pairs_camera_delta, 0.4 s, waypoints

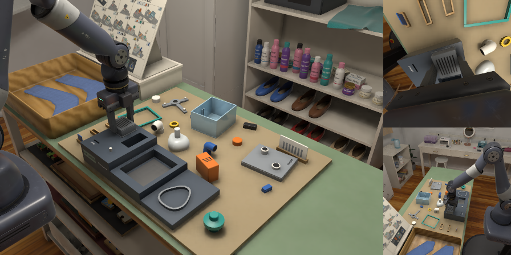R -206 -11 1125, 1 83 56, 70 -41 58, 51. Base. Camera 716, -2 -83 -56

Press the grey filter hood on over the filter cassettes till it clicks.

position x=-1 y=+15 z=+9 rotation rx=+0.0 ry=-0.1 rz=+0.1 grip=-10 | base forward=+0 left=+0 turn_left=+0.0
